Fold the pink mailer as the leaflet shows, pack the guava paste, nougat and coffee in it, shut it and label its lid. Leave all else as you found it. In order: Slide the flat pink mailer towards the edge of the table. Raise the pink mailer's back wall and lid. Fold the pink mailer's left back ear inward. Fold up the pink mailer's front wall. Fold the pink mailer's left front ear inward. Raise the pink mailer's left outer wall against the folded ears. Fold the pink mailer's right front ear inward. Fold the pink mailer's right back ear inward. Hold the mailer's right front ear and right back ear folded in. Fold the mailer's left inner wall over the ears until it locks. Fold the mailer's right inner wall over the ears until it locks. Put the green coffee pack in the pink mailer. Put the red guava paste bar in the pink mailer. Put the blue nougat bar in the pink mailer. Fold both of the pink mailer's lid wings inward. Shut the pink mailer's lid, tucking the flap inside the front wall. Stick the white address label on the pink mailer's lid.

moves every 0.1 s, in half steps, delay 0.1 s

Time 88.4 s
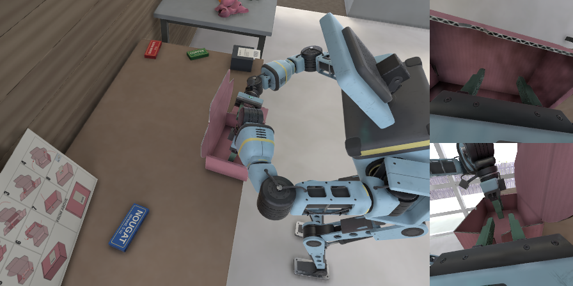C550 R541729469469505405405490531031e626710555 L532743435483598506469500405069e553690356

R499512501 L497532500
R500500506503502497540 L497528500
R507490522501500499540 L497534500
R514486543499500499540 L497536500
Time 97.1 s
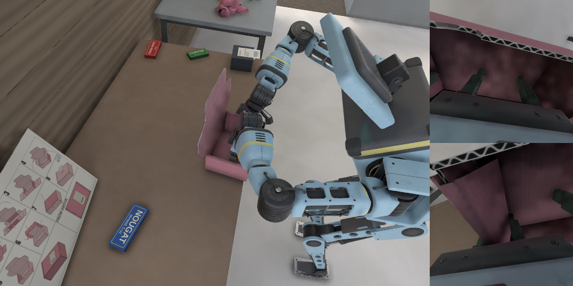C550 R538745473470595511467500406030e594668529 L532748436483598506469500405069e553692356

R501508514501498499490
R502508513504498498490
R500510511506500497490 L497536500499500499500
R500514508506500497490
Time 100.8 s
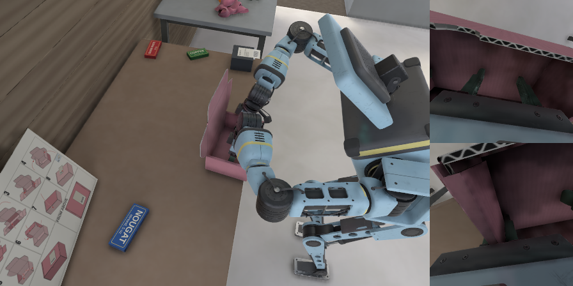C550 R538747476472595510467501405014e594669530 L532747436483598506469500405069e553692356

hold
R503508500500500500522
R504504498499500501500
R506500497500500503500
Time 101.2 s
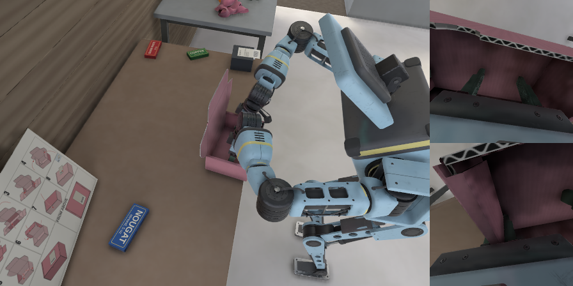C550 R538747476471595511467501406011e594669530 L532747436483598506469500405069e553692356

R507490493500500503500
R502482489500500503500
R500486492
R500494494
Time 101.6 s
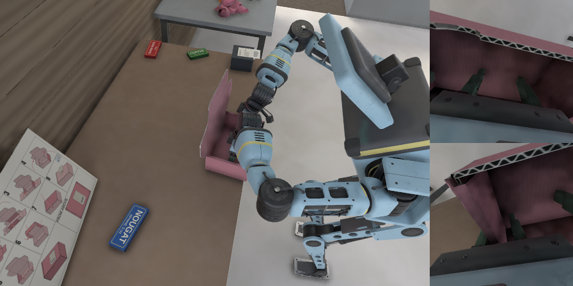C550 R538744474469595510467500405033e595668530 L532747436483598506469500405069e553692356

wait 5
R500500500
hold
R500500500
hold
hold
R499500504500498500467 L499496499
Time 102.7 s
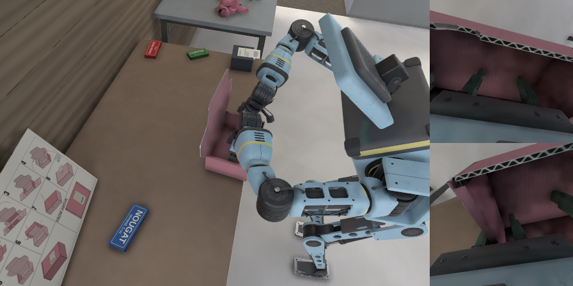C550 R539743474469595510467500406033e595667530 L532747436483598506469500405069e553692356

R497498509 L499482499
R496496510 L500454497
R497496509500498500500 L501428496
L502410489
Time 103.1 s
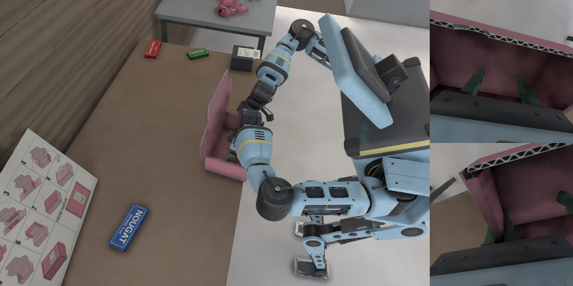C550 R538743475469595510468500405009e595667531 L531743436483598506469500405069e553690355

L503404479
L500410462499500499500
R497500500 L495424449
R485500502500496500500 L495446452
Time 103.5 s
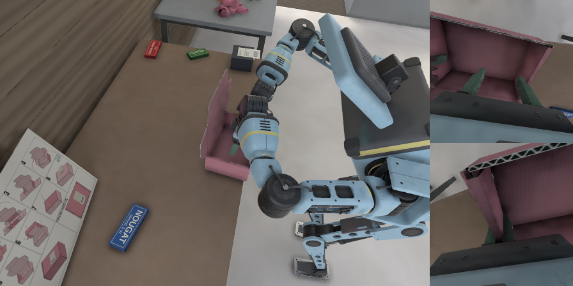C550 R538742476469595510469500405009e596667531 L532723430483598506469500405069e553680351

R472500504499492499500 L497470465
R462500506497490500500 L497486483
R455500507499490501500 L497496494
R458500507500490500500
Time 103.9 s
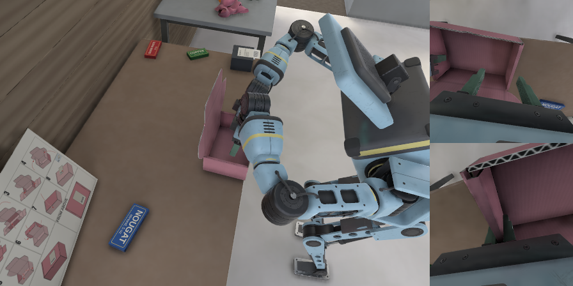C550 R533742477470595508474500403009e595668530 L531714423483598506468500405069e555676345

R466498504499490501531 L500502500
R480498504
R492500503
hold
